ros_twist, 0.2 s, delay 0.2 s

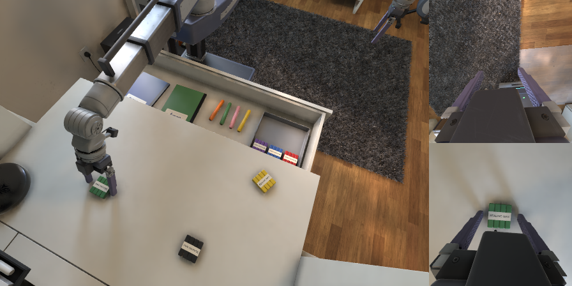R 93 -940 124, -1 -41 -91, -100 1 0, 80. L 792 169 111, 0 0 -100, 0 -100 0, 80. Camera 463 -950 764, -16 40 -90, 91 42 2

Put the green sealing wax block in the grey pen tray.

right_twist: {linear: {x: 0.000, y: 0.000, z: 0.000}, angular: {x: 0.00, y: 0.00, z: 0.00}}
right_gripper: {position: 0.042}
left_twist: {linear: {x: 0.000, y: 0.000, z: 0.000}, angular: {x: 0.00, y: 0.00, z: 0.00}}
left_gripper: {position: 0.080}
